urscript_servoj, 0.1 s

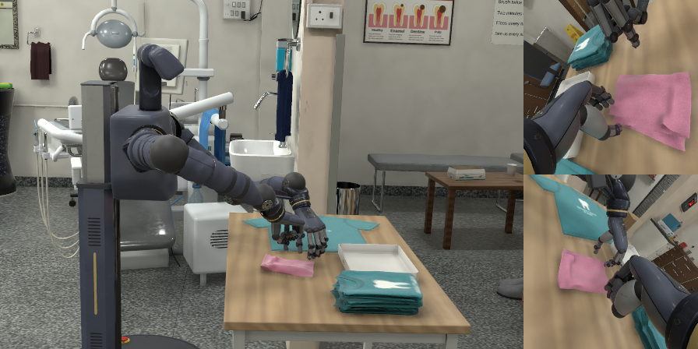R joints 123 71 -146 115 -65 19 148, 484 -263 94, 11 13 -98, 64 75 17, 0, tips 21 44 80, 17 47 124, 6 44 74, -10 40 66, -22 39 60. L joints 47 -5 -48 75 -142 73 172, 550 -144 39, 0 0 -100, -50 87 0, 43, tips 15 -18 125, 21 -75 125, 4 -76 125, -13 -77 122, -28 -79 109. Torso joints 556. Base. Camera 378 -2135 705, 1 98 -21, 100 -1 3
servoj([2.1442, 1.2448, -2.5496, 2.0005, -1.1350, 0.3286, 2.5815]) # right
rq_move(255) # right
set_thumb([0.021, 0.044, 0.080]) # right
set_index([0.017, 0.047, 0.124]) # right
set_middle([0.006, 0.044, 0.074]) # right
set_ring([-0.010, 0.040, 0.066]) # right
set_little([-0.022, 0.039, 0.060]) # right
servoj([0.8262, -0.0835, -0.8456, 1.3101, -2.4752, 1.2747, 3.0063]) # left
rq_move(141) # left
set_thumb([0.015, -0.018, 0.125]) # left
set_index([0.021, -0.075, 0.125]) # left
set_middle([0.004, -0.076, 0.125]) # left
set_ring([-0.013, -0.077, 0.122]) # left
set_little([-0.028, -0.079, 0.109]) # left
set_torso([0.556])
set_base([0.000, 0.000, 0.0000])

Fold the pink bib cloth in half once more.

set_thumb([0.022, 0.044, 0.081]) # right
set_index([0.017, 0.049, 0.125]) # right
set_middle([0.006, 0.043, 0.074]) # right
set_ring([-0.010, 0.040, 0.067]) # right
servoj([0.8210, -0.0884, -0.8492, 1.2976, -2.4795, 1.2616, 3.0030]) # left
rq_move(139) # left
set_thumb([0.015, -0.017, 0.125]) # left
set_index([0.021, -0.076, 0.125]) # left
set_middle([0.004, -0.075, 0.125]) # left
